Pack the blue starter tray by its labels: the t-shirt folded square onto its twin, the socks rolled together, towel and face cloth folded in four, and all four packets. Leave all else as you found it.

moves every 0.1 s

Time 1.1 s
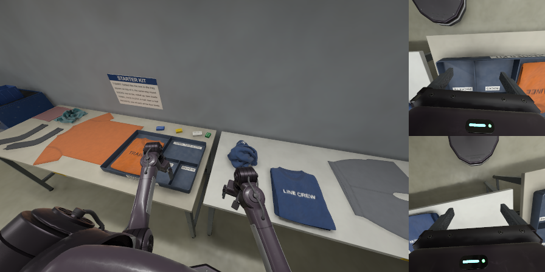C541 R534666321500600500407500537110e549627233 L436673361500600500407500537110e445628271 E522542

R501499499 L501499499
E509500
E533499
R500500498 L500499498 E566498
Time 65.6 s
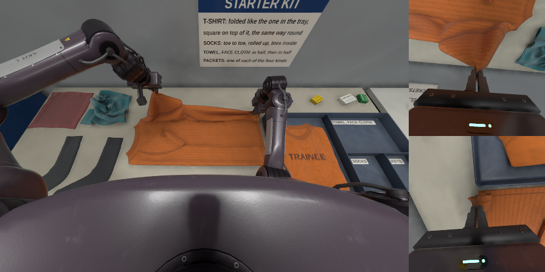C563 R563650364500599514501514401004e553618269 L441614368499588548400500498004e384550289 E500563

R500504509497500500500 L500511525
R500504510497500500500 L500512527
R501504510497500500500 L501512526
R501504509497500500500 L501511526
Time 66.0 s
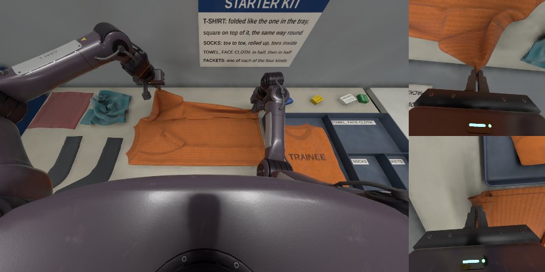C563 R563652367500600509501509400004e554615275 L441619378499588548400500498004e389552294 E500563

R501504509497500500500 L501511526
R500503507498500500500 L500509521
R500502505498500500500 L500506514
L500502506
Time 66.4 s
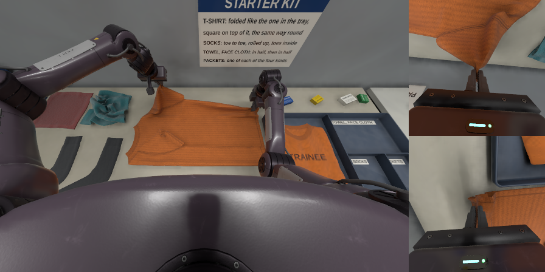C563 R563654372500600505501505400004e555612279 L441624389499588548400500498004e394554298 E500563

hold
hold
hold
hold
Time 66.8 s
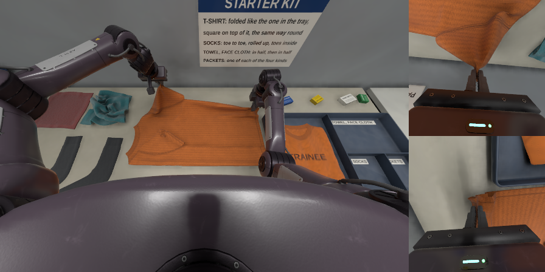C563 R563654372500600505501505400004e556612280 L441624389499588548400500498004e394554298 E500563

hold
hold
L501498499
hold
hold
L500499499
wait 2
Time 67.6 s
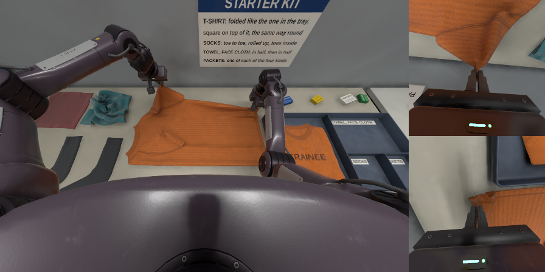C563 R563654372500600504501504400004e556612280 L441624390499588548400500498004e395554298 E500563

hold
hold
R500498496501500500500 L500496491e499496499
R500497493 L500494483
R500496489502500501500 L500493474
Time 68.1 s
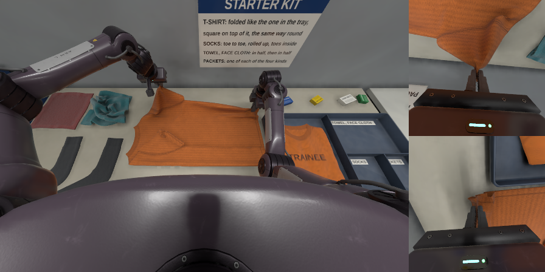C563 R563654370500600506501506400004e555613278 L441624385499588548400500498004e392553297 E500563

R500496486503500501500 L500494467
R501496485503500500500 L501495465
R501497486503500500500 L501497466
R500498487504500500500 L501499467
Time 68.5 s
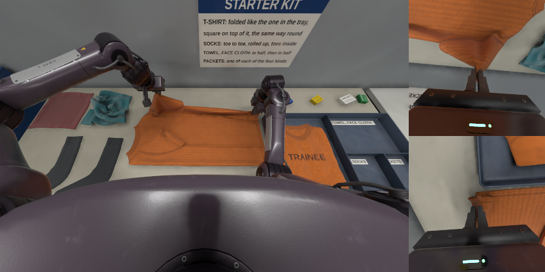C563 R563653365499599511501511401004e553617271 L441622371499588548400500498004e386554290 E500563

R500500488505500500500 L501502467e488497488
R501501487506500500500 L500506466e491498488
R501501487507500500500 L500509466
R500502488507500500500 L501512466
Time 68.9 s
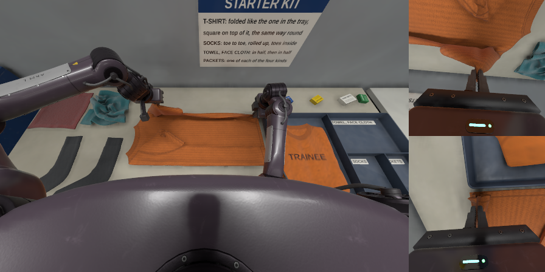C563 R563653360500598521501521402004e552620262 L441625356499588548400500498004e380553284 E500563

R500503488506500500500 L501514468
R501503489507500500500 L501516470
R501503490507500500500 L501517472501500500500
R501503490507500500500 L501519472503500500500
